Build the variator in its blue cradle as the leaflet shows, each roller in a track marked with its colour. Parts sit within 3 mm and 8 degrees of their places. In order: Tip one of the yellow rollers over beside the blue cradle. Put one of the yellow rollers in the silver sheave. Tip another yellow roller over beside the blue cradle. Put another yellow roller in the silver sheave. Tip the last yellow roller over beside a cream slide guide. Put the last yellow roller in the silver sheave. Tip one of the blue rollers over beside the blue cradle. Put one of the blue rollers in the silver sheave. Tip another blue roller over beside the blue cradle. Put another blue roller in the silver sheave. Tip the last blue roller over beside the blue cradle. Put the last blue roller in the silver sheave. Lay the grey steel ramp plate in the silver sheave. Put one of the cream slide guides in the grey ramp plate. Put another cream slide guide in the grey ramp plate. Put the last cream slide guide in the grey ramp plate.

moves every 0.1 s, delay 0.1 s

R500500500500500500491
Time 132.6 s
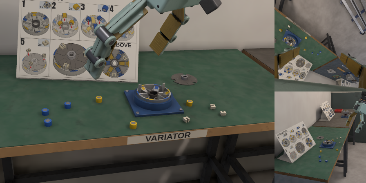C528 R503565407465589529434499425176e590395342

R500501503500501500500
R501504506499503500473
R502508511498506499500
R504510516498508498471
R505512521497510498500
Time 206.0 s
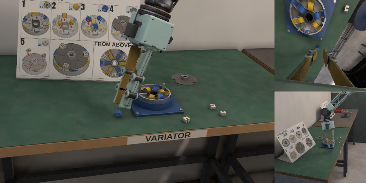C528 R503617460472592473535484408029e579468404

R504503497510531497500
R503504497509528499500
R502503498506521500500
R500502498504513500500
R500502500503507499500
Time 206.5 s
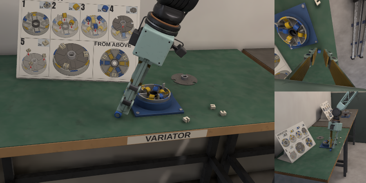C528 R505619459469595503481497402032e581455390

R500501499502504500500
hold
hold
hold
R500509501500500499491
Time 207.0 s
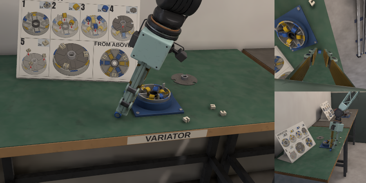C528 R505620458469595509474500404032e580454387

R499516502
R499514502
R500505501
hold
R500501500
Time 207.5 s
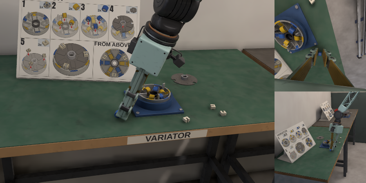C528 R504624459470595508474500404023e578456390

R500500500500500500485
hold
hold
hold
hold
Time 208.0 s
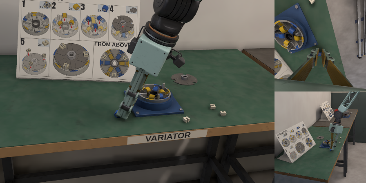C528 R504625459470595508474500404014e578456390

hold
R501489501500498499500
R503477504501495497500
R511466515501489492500
R519463530501483488500
R528462541500478484500
R532469546500476483500
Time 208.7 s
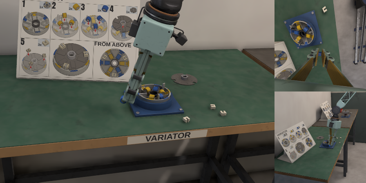C528 R509612465478597506490504401014e582453388

R528490542499479485500
R522511533499483488500
R512522519501490492500
R504521506502496496500
R500514500
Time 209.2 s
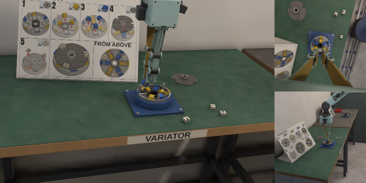C528 R522608484498600498524498403014e580464400

R500509499
hold
hold
hold
R500500501
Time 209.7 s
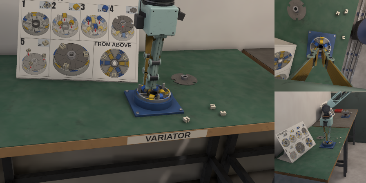C528 R522613483500600500525500403014e579465401

R500501501
R500502501
R500504500
R500505500
R500506500
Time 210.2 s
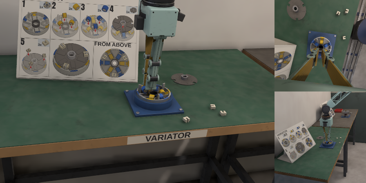C528 R522614484500600500525500403014e578466401

R500505500
R500505500
R500504500
R500503500500500500510
R500501500500500500505
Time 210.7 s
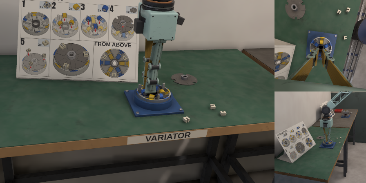C528 R522616484500600500525500403014e578467402

hold
hold
hold
hold
hold
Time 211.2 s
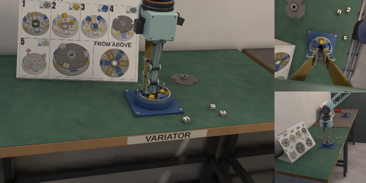C528 R522616484500600500525500403019e578467402

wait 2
R500490500
R502480503501500500504
R511476513505503503500
R521482527510507506509
R531491538513509509500
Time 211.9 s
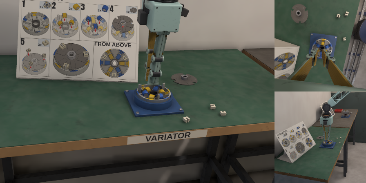C528 R525609488497600505522506403023e581463400

R535501545514511511506
R538508549510511513500
R539510550504511513505
R540511553495510513500
R537513551489509512503
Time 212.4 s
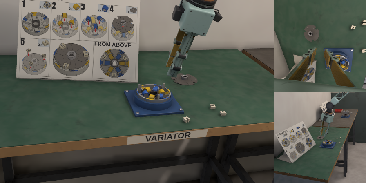C528 R546611515478596519497519402039e602462410

R532514545488508511500
R524513535490506510500
R516511524493504507500
R510509515496503505500
R504507507499502503500
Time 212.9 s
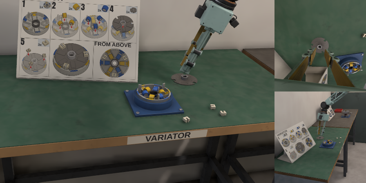C528 R558617531466594505486500401043e613479429

R502505503
R500504500
hold
R500500500500501500500
hold
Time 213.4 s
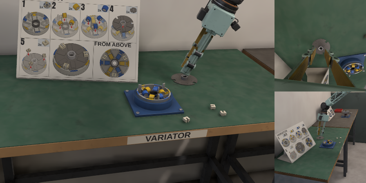C528 R559619532465593505485500401043e614479429

R500500500500500500500
R500501499500500500493
R500510499500500500500
R499519499
R499516499
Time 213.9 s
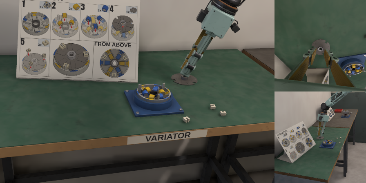C528 R559622532465593505484500401035e614480430

R499506499
R500501500
hold
hold
R500499500500500500476
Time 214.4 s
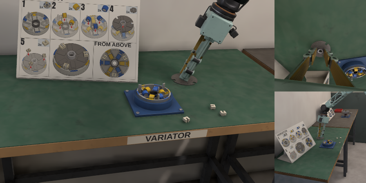C528 R559625532465593505484500401036e613482431

hold
hold
hold
hold
hold
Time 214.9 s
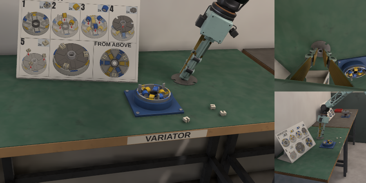C528 R559625532465593505484500401025e613482431

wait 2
R500490499
R499480498
R495468491500503500500
R488466482500507499500
R478473466500512498500
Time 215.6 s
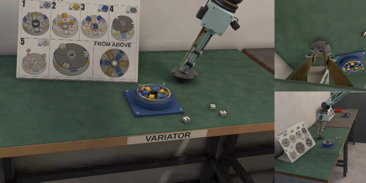C528 R557615529464593506481500402025e613477427

R470484454499515498500
R466493448499517498500
R466494447499518499500
R465496447499518500500
R467497449498517500500
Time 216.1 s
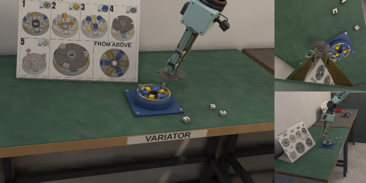C528 R540609504469593518451501413025e604458406

R472498456498515500500
R477499465499513500500
R485501476499509500500
R491502486499505501500
R496503494498503501500
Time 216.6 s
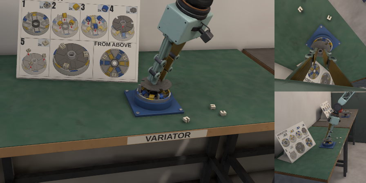C528 R527608485475593526432501427025e594449390

R498503498
hold
hold
hold
hold
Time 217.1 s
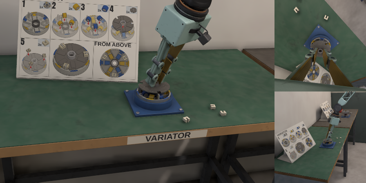C528 R526610484474593525430500428025e593449390

R500501501500501500500
R500502501
R500504500
R501505500501500500500
R500506500
R500505500
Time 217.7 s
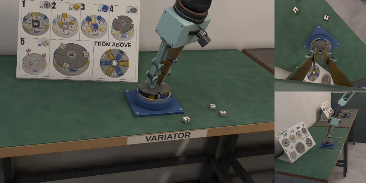C528 R527612484475593525430500429025e592450391

R500504500
R500503500
R500503500500500500510
hold
hold
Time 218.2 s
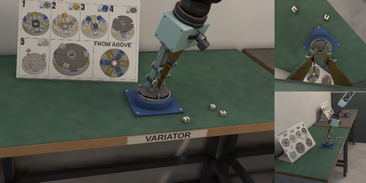C528 R526614484475593525430500429025e591451392

hold
hold
hold
R501490499500499500500
R504482499501496498500
R512481497504486495500
